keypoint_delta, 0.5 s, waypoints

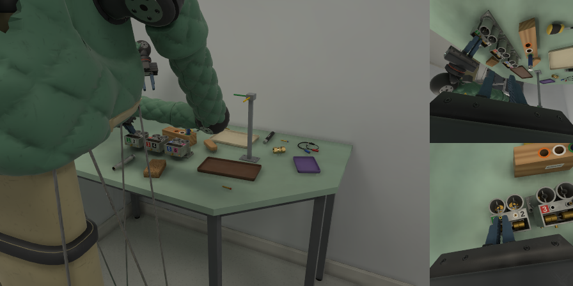R -391 569 1457, 25 84 48, 88 0 -47, 6. L -317 399 1577, 21 75 -62, 95 0 31, 30. Base. Camera 658, -1 40 92, 100 1 0

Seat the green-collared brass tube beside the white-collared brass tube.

R521488537465534426457533430 L500500500 B500500500
